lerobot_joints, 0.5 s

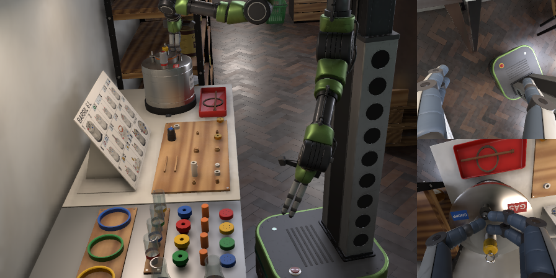R joints 23 10 91 -42 -93 -103, 469 -472 243, -1 -5 -100, 27 96 -5, 1, tips 0 -10 130, 12 11 131, -12 6 129. L joints 58 -5 64 15 -107 -8, 240 339 12, 21 -27 -94, -52 -84 12, 126, tips 0 75 145, 12 -74 147, -12 -74 147. Torso joints 817. Base. Camera 670 1498 868, -14 -87 -47, -98 19 -6
{"right_j1.pos": 23.0, "right_j2.pos": 9.8, "right_j3.pos": 91.2, "right_j4.pos": -42.3, "right_j5.pos": -93.2, "right_j6.pos": -102.6, "right_grip.pos": 1, "right_thumb_x.pos": 0.0, "right_thumb_y.pos": -9.8, "right_thumb_z.pos": 129.9, "right_index_x.pos": 11.5, "right_index_y.pos": 10.6, "right_index_z.pos": 131.4, "right_middle_x.pos": -11.5, "right_middle_y.pos": 6.0, "right_middle_z.pos": 129.5, "left_j1.pos": 58.1, "left_j2.pos": -4.7, "left_j3.pos": 63.7, "left_j4.pos": 15.0, "left_j5.pos": -106.9, "left_j6.pos": -7.9, "left_grip.pos": 100, "left_thumb_x.pos": 0.0, "left_thumb_y.pos": 75.2, "left_thumb_z.pos": 145.4, "left_index_x.pos": 11.5, "left_index_y.pos": -74.1, "left_index_z.pos": 146.5, "left_middle_x.pos": -11.5, "left_middle_y.pos": -74.1, "left_middle_z.pos": 146.5, "t1.pos": 816.7, "forward.pos": 0.0, "left.pos": 0.0, "turn_left.pos": 0.0}

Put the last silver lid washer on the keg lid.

{"right_j1.pos": 23.0, "right_j2.pos": 9.7, "right_j3.pos": 91.2, "right_j4.pos": -42.3, "right_j5.pos": -93.2, "right_j6.pos": -102.6, "right_grip.pos": 13, "right_thumb_x.pos": 0.0, "right_thumb_y.pos": -19.1, "right_thumb_z.pos": 129.9, "right_index_x.pos": 11.5, "right_index_y.pos": 18.7, "right_index_z.pos": 131.4, "right_middle_x.pos": -11.5, "right_middle_y.pos": 17.2, "right_middle_z.pos": 130.4, "left_j1.pos": 58.1, "left_j2.pos": -4.7, "left_j3.pos": 63.7, "left_j4.pos": 15.0, "left_j5.pos": -106.9, "left_j6.pos": -7.9, "left_grip.pos": 100, "left_thumb_x.pos": 0.0, "left_thumb_y.pos": 75.2, "left_thumb_z.pos": 145.4, "left_index_x.pos": 11.5, "left_index_y.pos": -74.1, "left_index_z.pos": 146.5, "left_middle_x.pos": -11.5, "left_middle_y.pos": -74.1, "left_middle_z.pos": 146.5, "t1.pos": 816.7, "forward.pos": 0.1, "left.pos": -0.1, "turn_left.pos": 0.0}
